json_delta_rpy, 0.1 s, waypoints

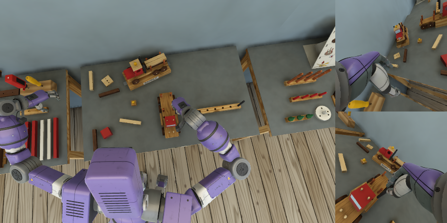R 518 -133 207, 5 3 -100, 80 60 6, 2, tips 15 39 124, 24 54 125, 6 58 125, -10 43 55. L 443 520 237, 0 0 -100, -88 48 0, 67, tips 15 -6 125, 24 -88 126, 6 -88 125, -10 -40 66. Base. Camera 253 -126 1181, 24 4 -97, 15 -99 0

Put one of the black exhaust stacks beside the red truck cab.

{"right": {"position": {"x": -20.3, "y": 61.8, "z": -6.7}, "rotation": {"roll": 0.0, "pitch": 0.1, "yaw": 9.2}, "grip": 0.00, "thumb": {"thumb_x": 1.7, "thumb_y": 12.6, "thumb_z": -4.9}, "index": {"index_x": -1.1, "index_y": -5.6, "index_z": -2.0}, "middle": {"middle_x": -0.3, "middle_y": -7.7, "middle_z": -3.7}, "ring": {"ring_x": 0.0, "ring_y": -0.7, "ring_z": 0.5}}, "left": {"position": {"x": 0.2, "y": -0.2, "z": -0.4}, "rotation": {"roll": -0.4, "pitch": 0.1, "yaw": 0.1}, "grip": 0.71, "thumb": {"thumb_x": 0.1, "thumb_y": -0.1, "thumb_z": 0.0}, "index": {"index_x": -0.1, "index_y": -0.5, "index_z": 0.0}, "middle": {"middle_x": 0.0, "middle_y": 0.5, "middle_z": 0.0}, "ring": {"ring_x": 0.0, "ring_y": -0.1, "ring_z": -0.2}}, "base": {"forward": -0.4, "left": 0.0, "turn_left": 0.0}}
